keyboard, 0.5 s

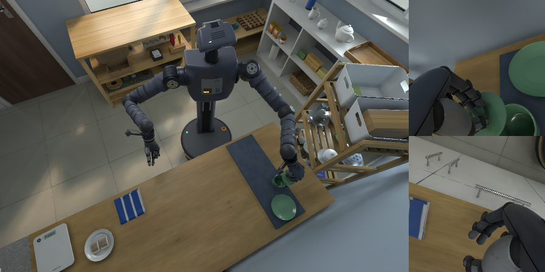R -295 1051 359, 11 33 -94, -4 94 33, 24, tips 15 27 124, 24 66 125, 6 66 126, -10 40 66, -22 39 59. L 487 1065 287, 0 100 0, -80 0 60, 10, tips 16 -35 125, 21 -60 126, 3 -60 126, -12 -54 122, -28 -56 109. Base. Camera 1201, 1 89 45, 100 -1 0

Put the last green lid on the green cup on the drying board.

L> a21 f15 s4 x10
